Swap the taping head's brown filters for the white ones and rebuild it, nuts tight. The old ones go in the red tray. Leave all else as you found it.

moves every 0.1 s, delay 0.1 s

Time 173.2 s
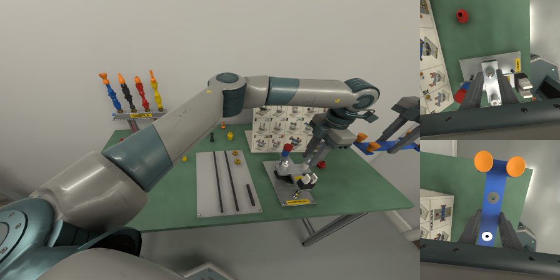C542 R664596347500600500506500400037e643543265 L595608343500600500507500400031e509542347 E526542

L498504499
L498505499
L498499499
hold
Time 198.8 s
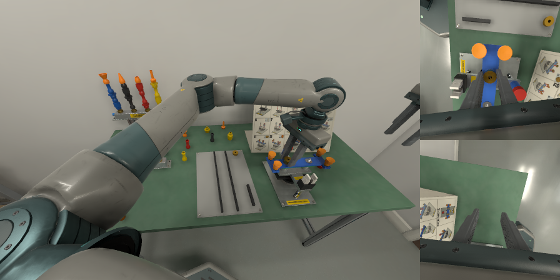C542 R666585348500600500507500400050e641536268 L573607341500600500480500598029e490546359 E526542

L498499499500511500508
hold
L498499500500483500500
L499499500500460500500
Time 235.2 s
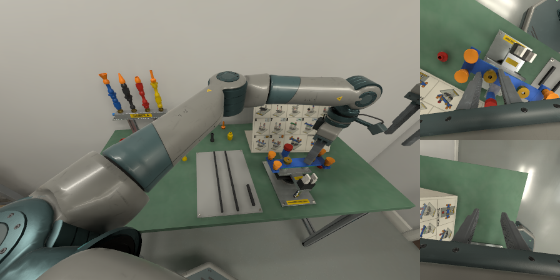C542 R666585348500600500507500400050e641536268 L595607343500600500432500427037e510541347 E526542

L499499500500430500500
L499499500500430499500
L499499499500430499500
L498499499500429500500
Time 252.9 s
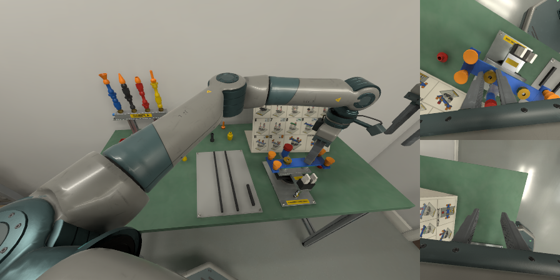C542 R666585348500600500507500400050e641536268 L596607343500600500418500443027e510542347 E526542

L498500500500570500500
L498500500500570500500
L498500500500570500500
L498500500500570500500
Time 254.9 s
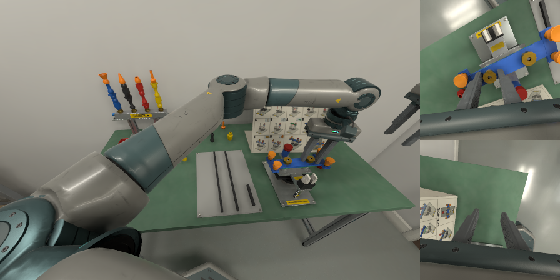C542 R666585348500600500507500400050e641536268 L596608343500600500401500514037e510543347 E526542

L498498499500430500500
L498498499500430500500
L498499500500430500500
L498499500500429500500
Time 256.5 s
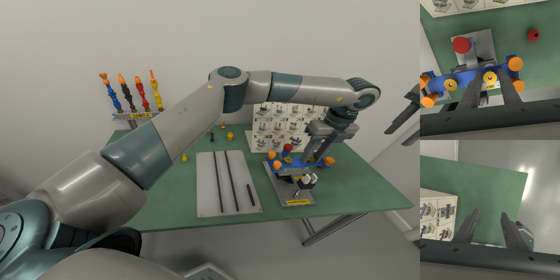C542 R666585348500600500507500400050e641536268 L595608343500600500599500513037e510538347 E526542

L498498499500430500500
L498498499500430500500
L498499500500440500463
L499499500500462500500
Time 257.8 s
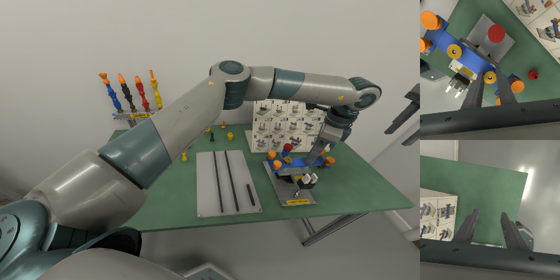C542 R666585348500600500507500400050e641536268 L596607343500600500571500570027e510535346 E526542

L498499499500568500500
L498499499500569500500
L498499499500569500500
L498499499500569500500
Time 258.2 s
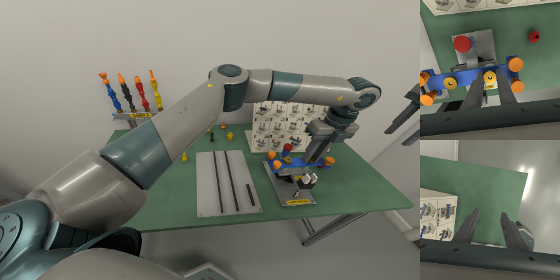C542 R666585348500600500507500400050e640536268 L595607343500600500600500495027e510537346 E526542

L498499499500568500500
L498499499500569500500
L498499499500569500500
L498499500500569500500
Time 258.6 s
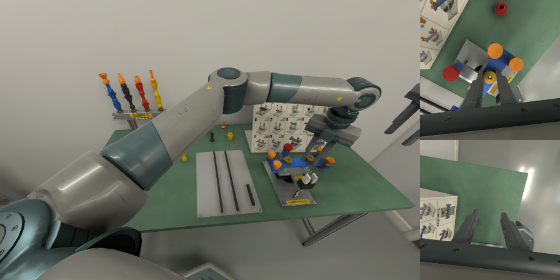C542 R666585348500600500507500400050e640536268 L596607343500600500563500423027e510539347 E526542

L498499500500568500500
L498499500500568500500
L497499500500568500500
L497499500500569500500
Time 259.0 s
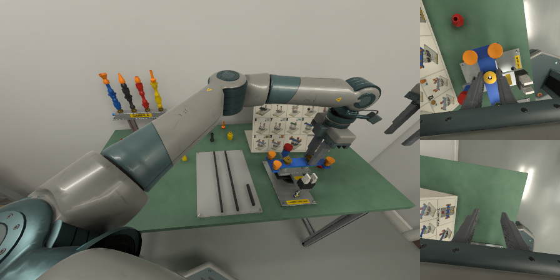C542 R666585348500600500507500400050e640536268 L596607343500600500486500401027e510541347 E526542

L497499500500569500500
L498499500500569500500
L498499500500566500500
L498499500500553500500
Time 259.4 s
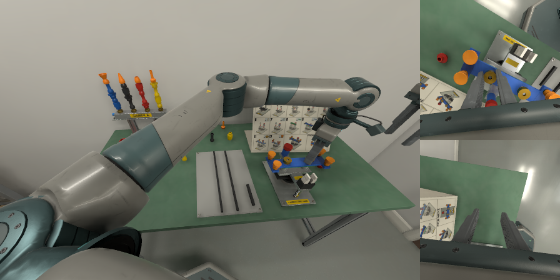C542 R666585348500600500507500400050e640536268 L595608343500600500417500444027e509542347 E526542

L498499500500539500500
L498499499500497500500
hold
hold
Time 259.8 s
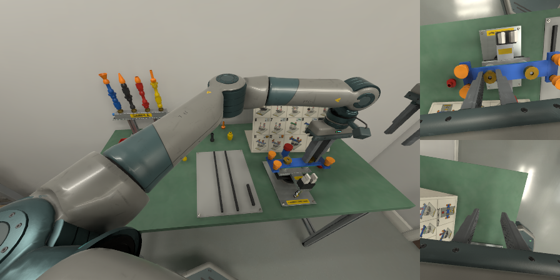C542 R666585348500600500507500400050e640536268 L596608343500600500401500487027e510543347 E526542

hold
hold
L498499500500515500500
L498499500500530500500
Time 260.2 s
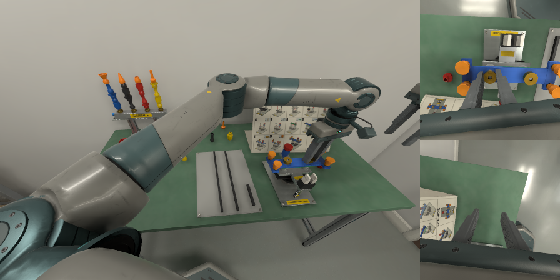C542 R666585348500600500507500400050e640536268 L596608343500600500403500475027e510542347 E526542

L498499500500543500500
L498499500500546500500
L498499499500547500500
L498499499500545500500
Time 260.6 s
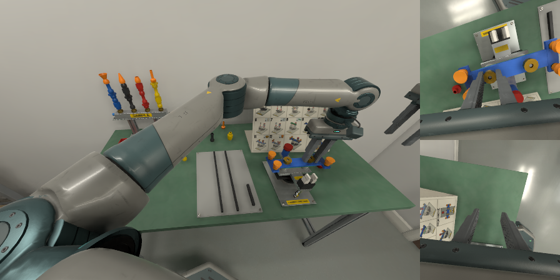C542 R666585348500600500507500400050e641536268 L596608343500600500401500515027e510543347 E526542

L498499499500532500500
L498499499500518500500
hold
hold
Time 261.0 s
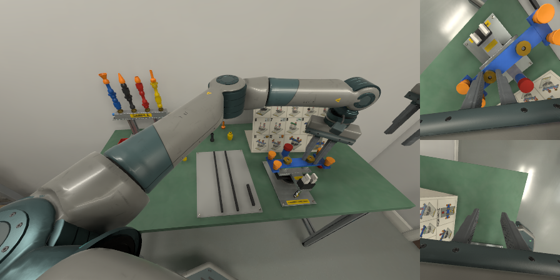C542 R666585348500600500507500400050e640536268 L596608343500600500414500552027e510543347 E526542

hold
L498499499500503500515
hold
hold
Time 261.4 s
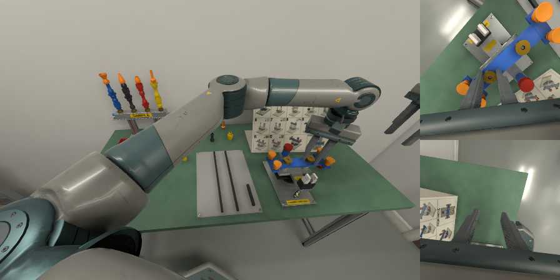C542 R666585348500600500507500400050e641536268 L595608343500600500415500553042e510543347 E526542

hold
L499497500
L499490499
L499479499
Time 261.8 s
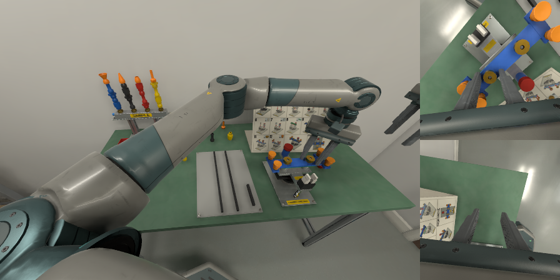C542 R666585348500600500507500400050e641536268 L596607343500600499416500555042e510543347 E526542

L498462499
L496449499
L489443497
L478445493500500500528
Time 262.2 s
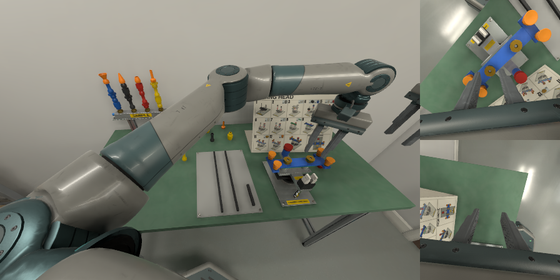C542 R666585348500600500507500400050e641536268 L595594343500600499416500555042e510537346 E526542

L463456489
L451467485
L444477483
L444481483
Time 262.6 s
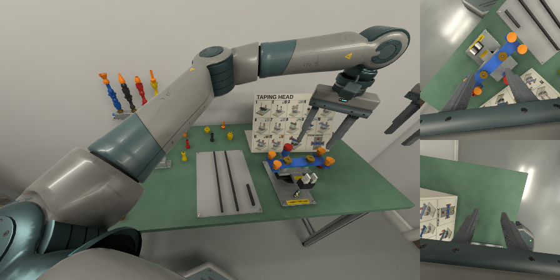C542 R666585348500600500507500400050e640536268 L583580339500600500416500555070e501528350 E526542

L454486486
L467490489
L482495493
L491498497
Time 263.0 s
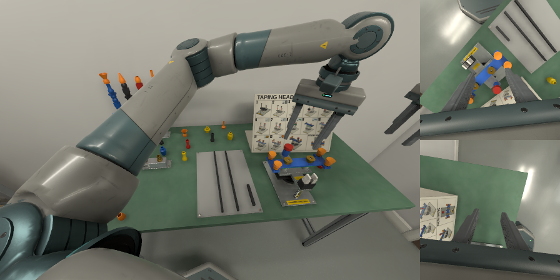C542 R667585348500600500507500400050e641536268 L569575335500600500416500555070e489525356 E526542

hold
L498499499
hold
hold
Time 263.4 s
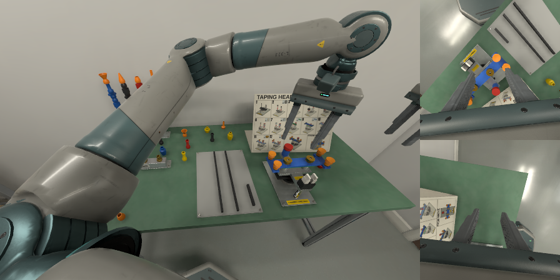C542 R666585348500600500507500400050e641536268 L567575334500600500416500555070e487525357 E526542

hold
hold
L499499499
hold
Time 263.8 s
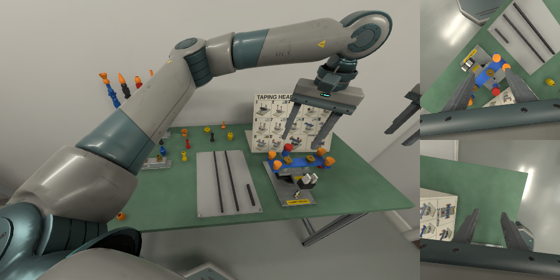C542 R666585348500600500507500400050e641536268 L568575334500600500416500555070e487525357 E526542

hold
hold
hold
hold
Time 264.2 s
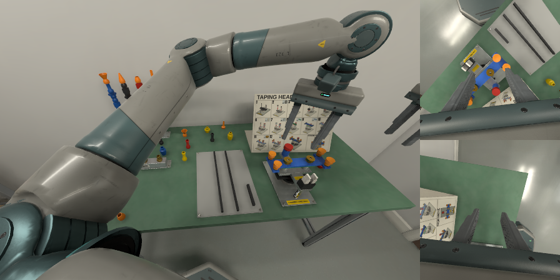C542 R666585348500600500507500400050e641536268 L568575334500600500416500555070e487525357 E526542

done
